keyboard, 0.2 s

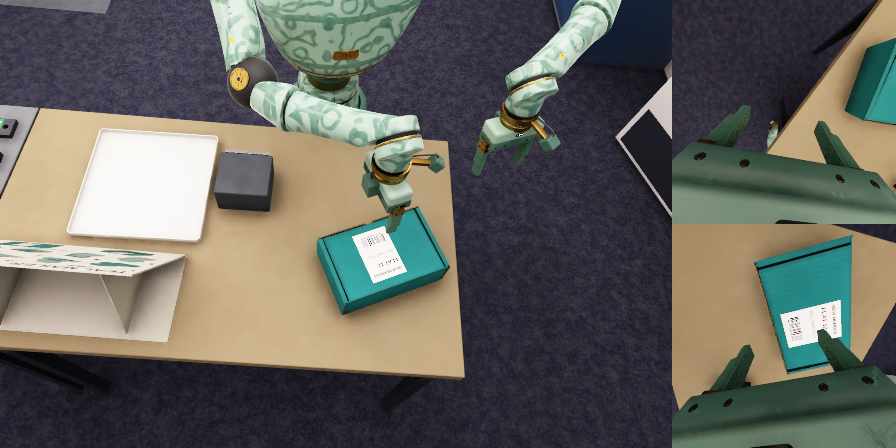R 143 822 473, 2 100 -5, 36 -5 -93, 90. L 402 826 594, 5 99 -14, -95 0 -32, 90. Base. Camera 1745, 6 88 46, 100 -6 0

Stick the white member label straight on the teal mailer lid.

R> a7 r33 w40
